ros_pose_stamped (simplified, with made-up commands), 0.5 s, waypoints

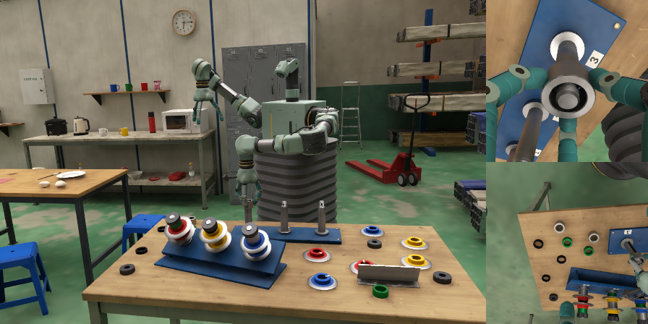R 373 -258 462, 0 0 -100, 0 100 0, 142, tips 0 -82 147, 71 41 147, -71 41 147. L 460 101 144, 0 0 -100, 0 -100 0, 39, tips 0 29 145, 25 -13 146, -22 -12 145. Base. Camera 1517 1170 647, -68 -70 -21, -71 70 -5
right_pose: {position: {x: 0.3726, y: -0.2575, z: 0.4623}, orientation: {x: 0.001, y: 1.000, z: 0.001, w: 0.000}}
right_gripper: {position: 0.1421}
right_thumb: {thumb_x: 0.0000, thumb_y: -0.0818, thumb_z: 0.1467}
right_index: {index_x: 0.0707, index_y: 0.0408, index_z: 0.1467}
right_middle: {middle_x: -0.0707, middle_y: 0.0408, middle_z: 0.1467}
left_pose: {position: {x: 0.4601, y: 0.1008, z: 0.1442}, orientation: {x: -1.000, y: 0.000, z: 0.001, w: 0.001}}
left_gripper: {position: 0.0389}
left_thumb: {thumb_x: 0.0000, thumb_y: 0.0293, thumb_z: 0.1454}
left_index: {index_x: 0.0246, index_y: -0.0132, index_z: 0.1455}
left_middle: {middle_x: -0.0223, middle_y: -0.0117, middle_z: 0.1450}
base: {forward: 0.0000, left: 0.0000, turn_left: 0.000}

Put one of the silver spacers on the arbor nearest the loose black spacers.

right_pose: {position: {x: 0.3728, y: -0.2577, z: 0.4622}, orientation: {x: 0.001, y: 1.000, z: 0.000, w: 0.000}}
left_pose: {position: {x: 0.4602, y: 0.1003, z: 0.1226}, orientation: {x: -1.000, y: 0.000, z: 0.000, w: -0.001}}
left_gripper: {position: 0.0237}
left_thumb: {thumb_x: 0.0000, thumb_y: 0.0031, thumb_z: 0.1325}
left_index: {index_x: -0.0025, index_y: 0.0105, index_z: 0.1256}
left_middle: {middle_x: -0.0022, middle_y: 0.0022, middle_z: 0.1340}
